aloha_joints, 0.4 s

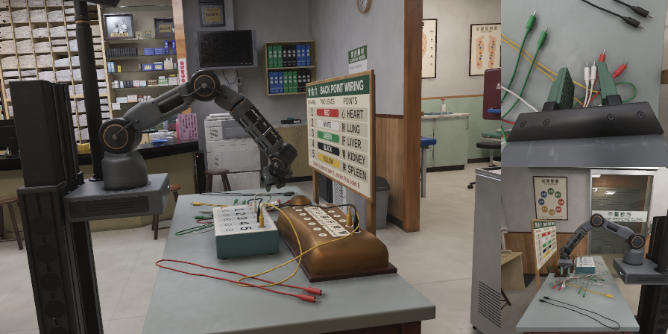R joints 5 57 84 55 66 31, 562 96 87, -9 76 -65, 96 23 14, 36. Torso joints 546. Base. Camera 323 -1284 390, 11 98 -16, 99 -12 -6
[0.091, 0.999, 1.469, 0.959, 1.152, 0.546, 0.38, 0.546, 0.000, 0.000, 0.000]

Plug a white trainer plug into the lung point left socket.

[0.077, 1.146, 1.328, 0.959, 1.215, 0.699, 0.38, 0.546, 0.000, 0.000, 0.000]
